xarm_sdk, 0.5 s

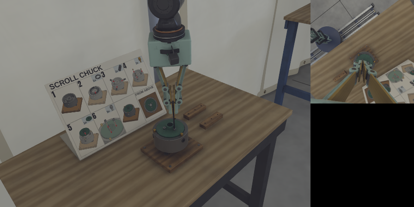R 401 -568 1069, 0 0 -100, 72 -69 0, 4. Camera 922 -4 1597, -52 -65 -56, -75 66 -8
arm.set_servo_cartesian([400.6, -567.6, 1069.0, -180.0, 0.0, 46.3])
arm.set_gripper_position(17)

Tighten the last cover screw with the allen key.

arm.set_servo_cartesian([400.6, -567.5, 1067.9, -180.0, 0.0, -1.8])
arm.set_gripper_position(0)
